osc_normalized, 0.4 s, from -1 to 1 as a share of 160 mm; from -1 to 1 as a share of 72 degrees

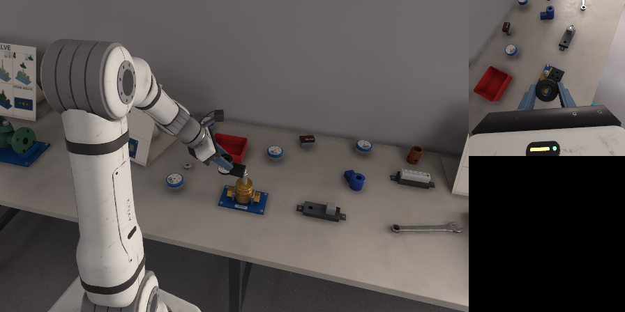R 525 12 198, 40 -45 -80, -77 -64 -3, 42. Base. Camera -113 -298 849, 68 30 -67, 41 -91 1

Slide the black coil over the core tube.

[0.013, -0.031, -0.008, -0.026, 0.009, 0.024, 0.41, 0.000, 0.000, 0.000]
